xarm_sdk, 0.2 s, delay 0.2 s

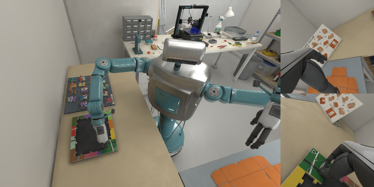R 646 -125 833, 0 3 -100, 63 78 2, 2, tips 15 35 124, 16 60 126, 6 44 65. L 360 421 1127, 0 0 -100, -100 0 0, 96, tips 15 12 123, 21 -106 124, 4 -106 125. Base. Camera 863 223 1578, -62 -40 -68, -58 81 5
right.set_servo_cartesian([645.7, -124.7, 832.8, 178.6, -1.0, 141.0])
right.set_gripper_position(20)
right.move_thumb(15.4, 34.7, 124.4)
right.move_index(15.5, 60.2, 125.5)
right.move_middle(6.3, 43.9, 65.4)
left.set_servo_cartesian([360.0, 421.3, 1126.7, 180.0, 0.0, -90.0])
left.set_gripper_position(850)
left.move_thumb(15.1, 12.0, 123.1)
left.move_index(21.2, -105.7, 124.2)
left.move_middle(4.1, -106.2, 125.3)
base.move(0.0, 0.0, 0.0)

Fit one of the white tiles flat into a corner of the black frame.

right.set_servo_cartesian([645.6, -124.7, 829.9, 178.6, -1.0, 141.0])
right.set_gripper_position(54)
right.move_thumb(15.4, 31.9, 124.6)
right.move_index(15.6, 62.9, 125.8)
right.move_middle(6.3, 43.9, 65.2)
base.move(-0.1, 0.0, 0.0)
